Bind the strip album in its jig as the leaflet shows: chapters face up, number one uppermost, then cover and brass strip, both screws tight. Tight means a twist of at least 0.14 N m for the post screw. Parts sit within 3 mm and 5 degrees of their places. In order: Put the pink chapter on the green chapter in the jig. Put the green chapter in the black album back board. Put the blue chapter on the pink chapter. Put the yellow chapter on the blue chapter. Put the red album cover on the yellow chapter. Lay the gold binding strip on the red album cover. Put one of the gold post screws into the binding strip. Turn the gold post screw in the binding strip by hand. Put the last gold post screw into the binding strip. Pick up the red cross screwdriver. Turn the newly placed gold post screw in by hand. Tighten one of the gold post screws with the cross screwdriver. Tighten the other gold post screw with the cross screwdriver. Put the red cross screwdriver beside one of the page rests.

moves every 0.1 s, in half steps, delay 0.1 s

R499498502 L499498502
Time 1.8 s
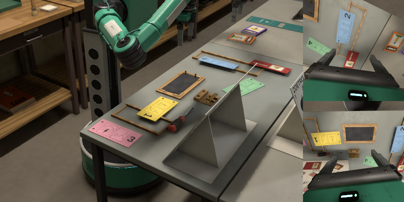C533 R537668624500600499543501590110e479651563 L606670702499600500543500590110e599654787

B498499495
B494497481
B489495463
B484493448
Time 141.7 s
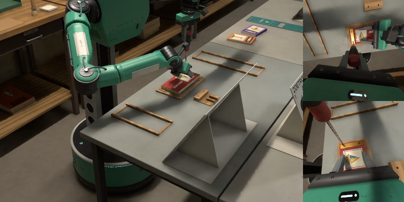C533 R541720646541571558582500442055e435686575 L541681660499600499419499441028e595635736

R493446487500502500500 L507480482481492523500
R496422486500506500500 L510508472465488544500
R498410486500508500500 L516524467456484552500
R498410486500510500500 L517528463453484552500e511594588
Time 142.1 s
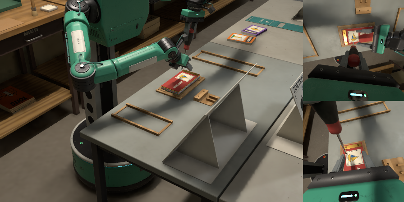C533 R539708643543570557580500440055e433681573 L542679655479596482427472438028e597640744

R496408486500510500500 L517528460449484551500e501596588
R496408486500508500500 L517526460452486546500e496592582
R496408486500508500500 L513516477469490529500
R496416486500508500500
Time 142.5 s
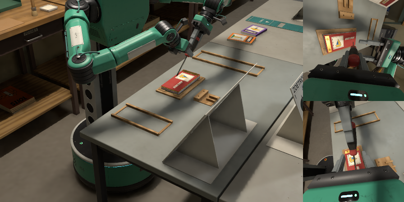C533 R539688640546571553576500434055e433671570 L546684647453572450450431447028e598659762

R495444491 L497498497496498502500
R497480497500502500500 L496498499
hold
hold
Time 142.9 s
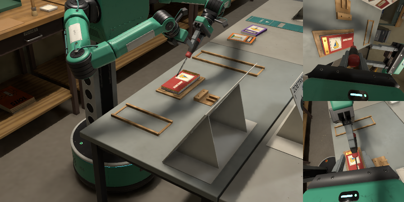C533 R539679638548571552573500432055e433666569 L546685647452570447452428449028e597662764

hold
hold
R509516515
R520534526
R528542533e532516511
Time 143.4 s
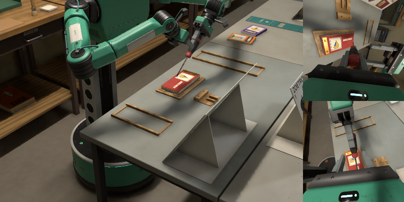C533 R540680639548571552573500432055e434666569 L546685647452570447452428449028e597662764

R527538530
R520530523
R512520517
R505510509
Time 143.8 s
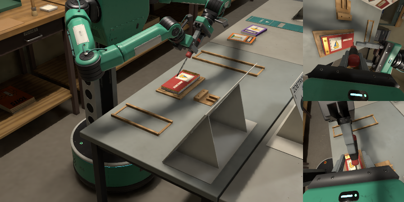C533 R546689645548571552573500432055e440669571 L546685647452570447452428449028e597662764

hold
hold
R497498500500500500460
R497498500500500500460
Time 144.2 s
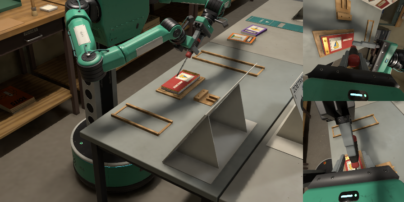C533 R547690646548571552573500432055e442670572 L546685647452570447452428449028e597662764

R497498500500500500460
R497498503500500500490
R496498502500500500490
R496498502500500500490
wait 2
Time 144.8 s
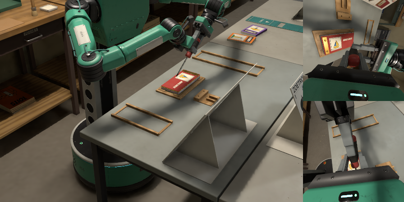C533 R547690646548571552573500432031e441670572 L546685647452570447452428449028e597662764

hold
hold
L500498500500500500534
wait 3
L504486511
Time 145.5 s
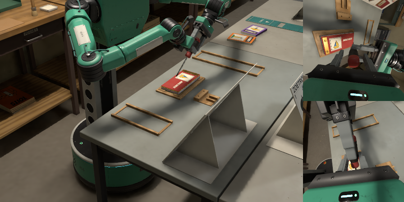C533 R546690646548571552573500432031e441670572 L546685647451570447452428449062e597662764

L521462528
R499498502 L534444540
L536440544
R498502486497514503500 L528454535
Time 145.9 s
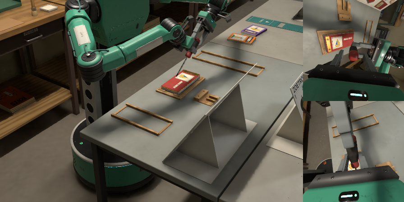C533 R546690646548571552573500432031e441670572 L551678651452570447452428449062e597660769

R495512458494538508500 L512476517
R492518437491556511500 L500492503
R488520429493562512500
R490518430494562513500
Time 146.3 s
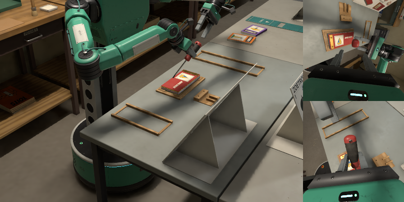C533 R546693639555575537555500417031e438667570 L555672656452570447452428449062e597658774

R488518432493562515500
R488518432495562516500
R486518432497562516500
R484520433500562516500
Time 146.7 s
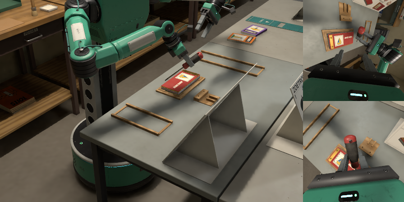C533 R544697624557582508513500401031e435665569 L555672656452570447452428449062e597658774

R483520435502562517500
R483518435503562515500
R482518437503562515500
R482518437506562515500e519496505
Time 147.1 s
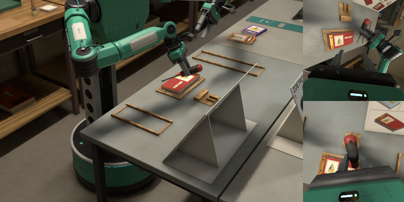C533 R541701610546588485468501405031e437664570 L555672656452570447452428449062e597658774

R482518439509562515500e517494504
R481518441510562513500
R481516441511562512500
R481516441512562510500
